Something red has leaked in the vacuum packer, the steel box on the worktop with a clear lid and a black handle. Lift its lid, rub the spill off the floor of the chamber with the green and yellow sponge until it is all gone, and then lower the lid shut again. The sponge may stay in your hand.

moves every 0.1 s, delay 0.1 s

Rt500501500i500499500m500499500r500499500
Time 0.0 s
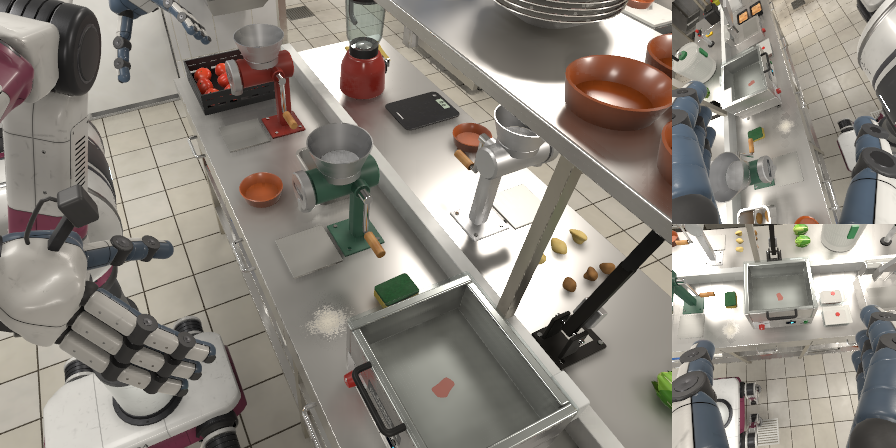C547 R466599314570566525538495408126t500425645i523574647m500574647r477574647e425568379 L432603440539558428411543486126t500576645i523426647m500426647r477426647e355601531

R500502500499499500500t500509500i500491500m500491500r500491500
R501506500499498499500t500512500i500488500m500488500r500488500
R502512499497496498500t500511499i500489499m500489499r500489499
R503519498496494498500t500508499i500490499m500490499r500490499e506500497
R504526497494492497500t500507500i500489500m500489500r500489500e516502495
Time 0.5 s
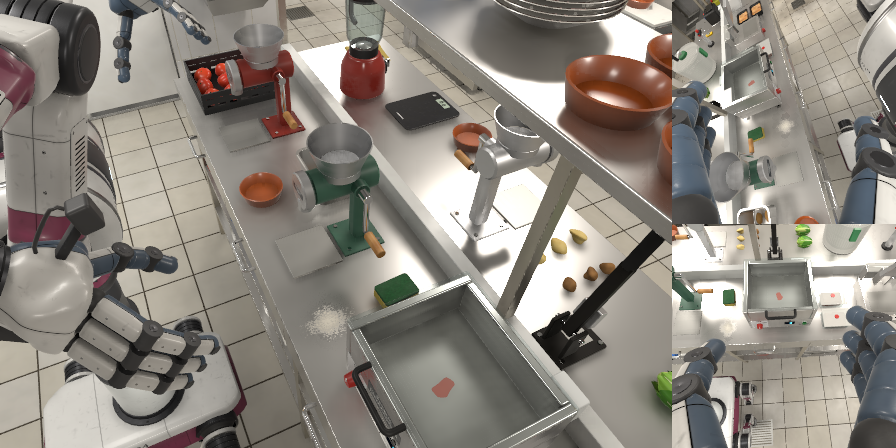C547 R466602314570566526541493409109t500435645i523562647m500562647r477562647e425568378 L432603440539558428411543486126t500576645i523426647m500426647r477426647e355601531

R505532497492490496500t500506500i500488500m500488500r500488500e516502492
R506539496490488495500t500507500i500488500m500488500r500488500e510499489
R506543496489486494500t500507500i500488500m500488500r500488500e506497484
R506545496489485494500t500508499i500488500m500488500r500488500
R506546495489485494500t500509499i500488500m500488500r500488500
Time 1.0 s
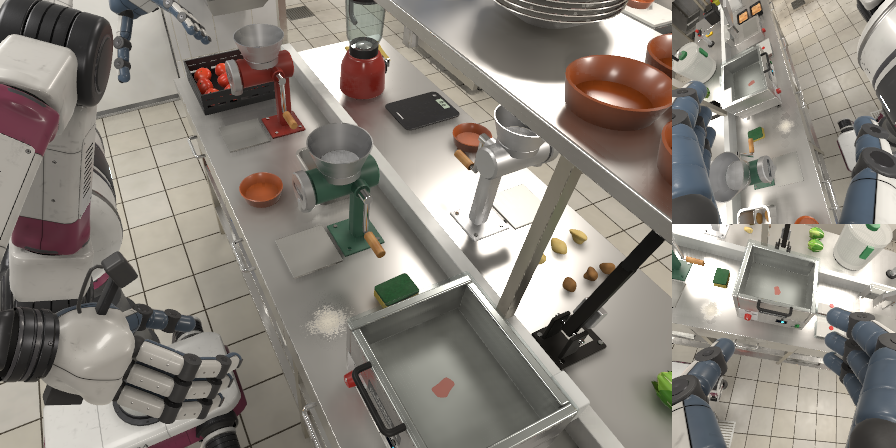C547 R469620313570564530556476421083t500444645i523545646m500545646r477545646e430568373 L432603440539558428411543486126t500576645i523426647m500426647r477426647e355601531

R507546495488485494500t500510500i500488500m500488500r500488500
R507546496488485494500t500511500i500495500m500495500r500495500e525505473
R507546497488485494500t500511500i500495500m500495500r500495500e529508472
R509546497488486494500t500511500i500496500m500496500r500496500e527508471
R512544500488486494500t500512500e532514476
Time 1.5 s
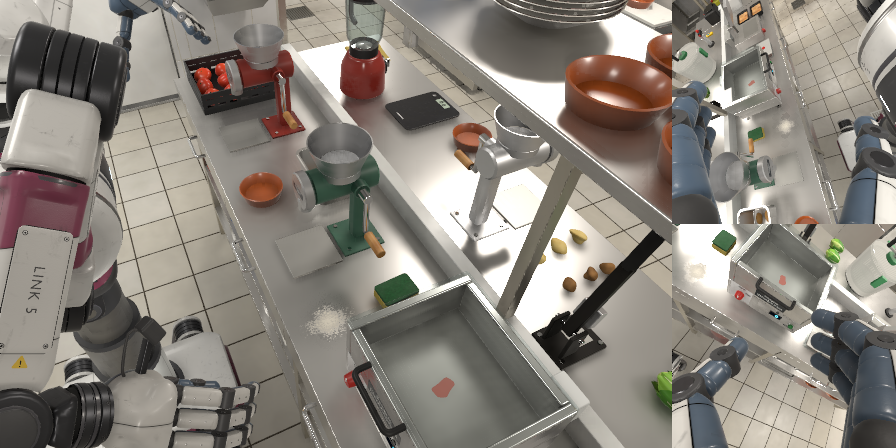C547 R473647311568563537572452450055t500459645i523532647m500532647r477532647e439568358 L432603440539558428411543486126t500576645i523426647m500426647r477426647e355601531

R514543504487486494500t500503500e532517482
R520542509487487494500t500511498i500493499m500493499r500493499e526515488
R524540513486488493500t500502500i500499500m500499500r500499500
R528538517485489493500t500510498i500496499m500496499r500496499
R532537520485489492500t500500501i500503500m500503500r500503500
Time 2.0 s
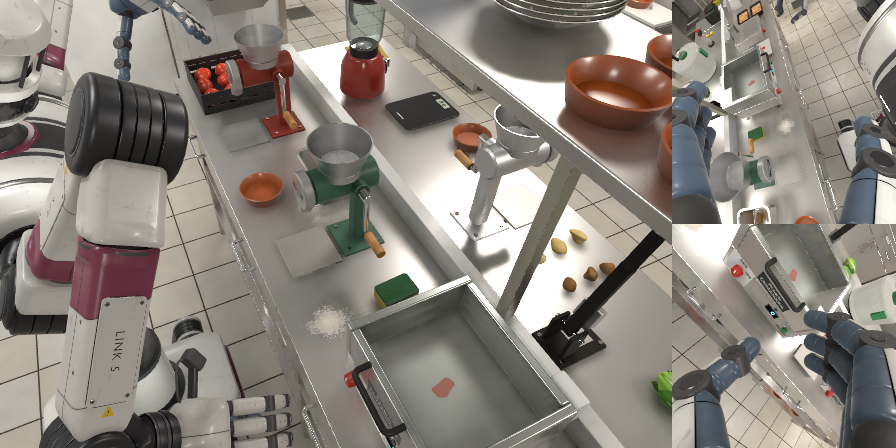C547 R483670315566564539574435481039t500469644i523526646m500526646r477526646e453576348 L432603440539558428411543486126t500576645i523426647m500426647r477426647e355601531

R535536523485490492500e519515507
R536535524485490492500e519517510
R534533523486491493500
R531530521487492493500
R526524518489493494500
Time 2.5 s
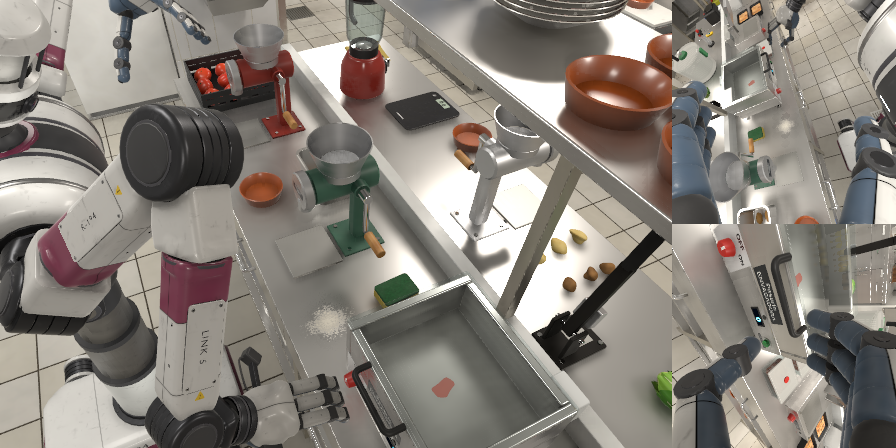C547 R502688326568565534565425513041t500469645i523529646m500529646r477529646e465585352 L432603440539558428411543486126t500576645i523426647m500426647r477426647e355601531

R521519514492494495500
R515513510494496497500
R509508506496498498500
R504503503
R502501501500499499500
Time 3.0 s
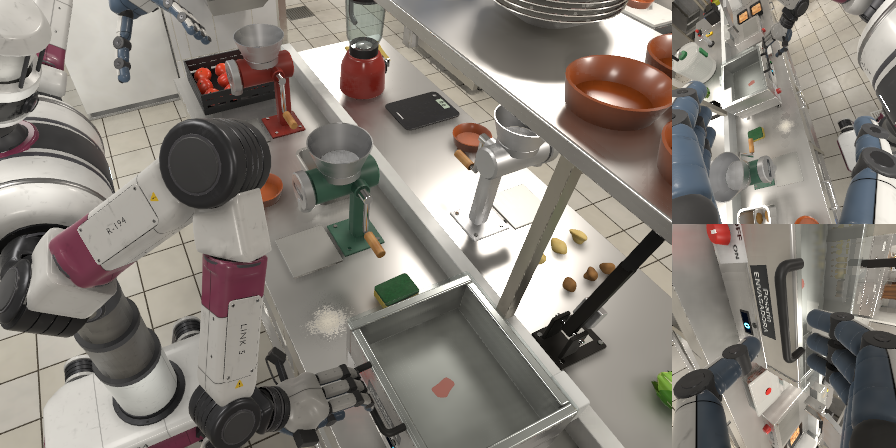C547 R510696332569565532559424527041t500469645i523529646m500529646r477529646e471593358 L432603440539558428411543486126t500576645i523426647m500426647r477426647e355601531

hold
R500500500500500500500
hold
Rt500506500i500496501m500496501r500496501
R502501501
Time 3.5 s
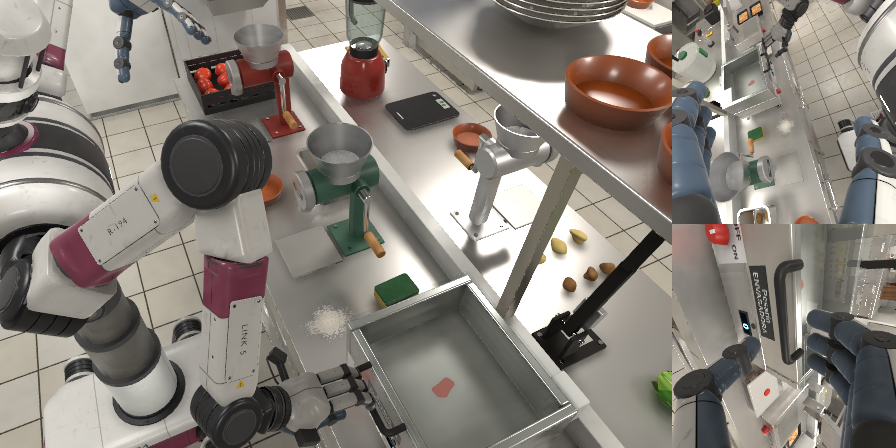C547 R510697332569564532558424527041t500469645i523529646m500529646r477529646e472594358 L432603440539558428411543486126t500576645i523426647m500426647r477426647e355601531

R504504502i500495500m500495500r500495500
R508507503t500506500i500494500m500494500r500494500
R510510505t500506500i500494500m500494500r500494500
R513512506t500506500i500495500m500495500r500495500
R514513506t500506500i500494500m500494500r500494500
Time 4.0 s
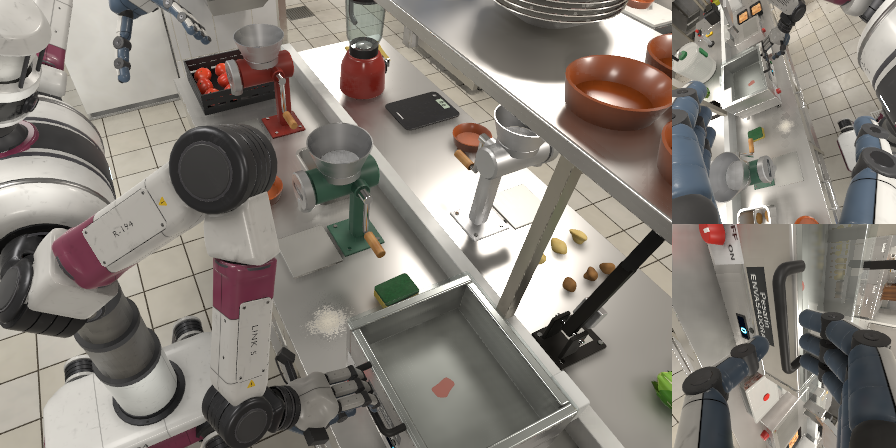C547 R514700334569564532558424527025t500478645i523521647m500521647r477521647e473596359 L432603440539558428411543486126t500576645i523426647m500426647r477426647e355601531

R512512506t500506500i500494500m500494500r500494500
R510510505t500506500i500494500m500494500r500494500
R506506503t500506500i500494500m500494500r500494500
R504503502t500506500i500494500m500494500r500494500
Rt500506500i500494500m500494500r500494500
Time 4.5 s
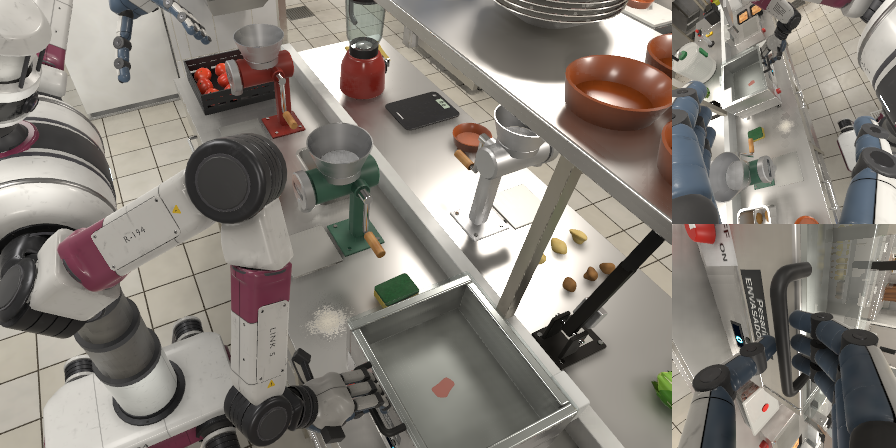C547 R519705336569564532558424527011t500485645i523514647m500514647r477514647e476600360 L432603440539558428411543486126t500576645i523426647m500426647r477426647e355601531

Rt500506500i500494500m500494500r500494500
Rt500506500i500494500m500494500r500494500
R500500500t500503498i500499499m500499499r500499499
Rt500508496i500498498m500497498r500497498
R500496500t500513492i500495496m500495496r500495496
